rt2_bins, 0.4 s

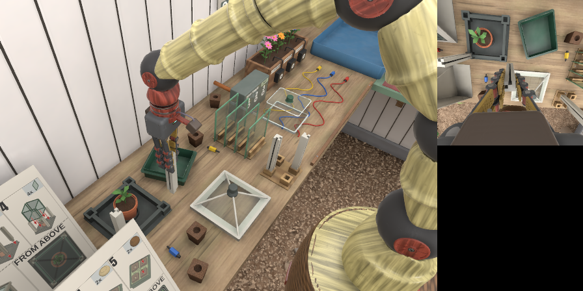R 597 -57 220, 0 -1 -100, -12 -99 1, 21. Camera 290 434 879, 23 -65 -72, -92 -38 5

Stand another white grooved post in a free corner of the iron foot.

0 139 146 103 128 126 104 230
